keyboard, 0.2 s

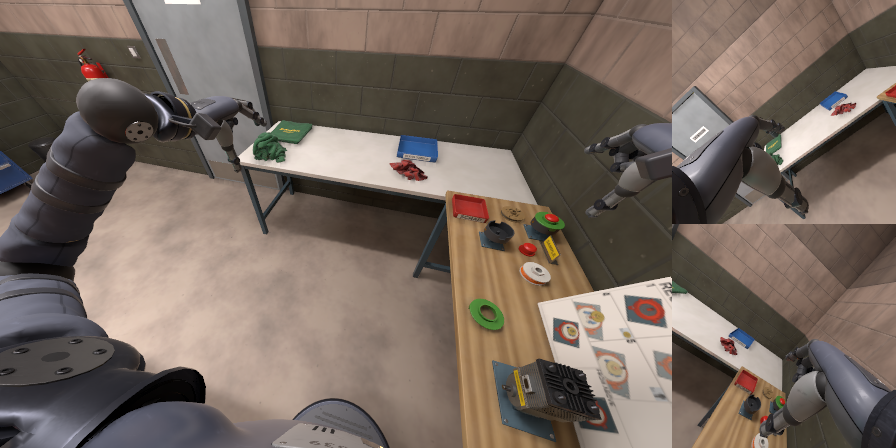R 422 213 307, 14 87 48, 23 -50 84, 70, tips 15 -13 123, 15 101 125, 6 43 74, -10 40 66, -22 39 59. L -190 231 460, 17 88 43, -32 47 -83, 96, tips 15 13 123, 24 -106 124, 6 -106 126, -10 -40 66, -22 -39 60. Base. Camera 1626, 0 72 69, 100 0 0

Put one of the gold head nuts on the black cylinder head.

B -63 0 -0.1
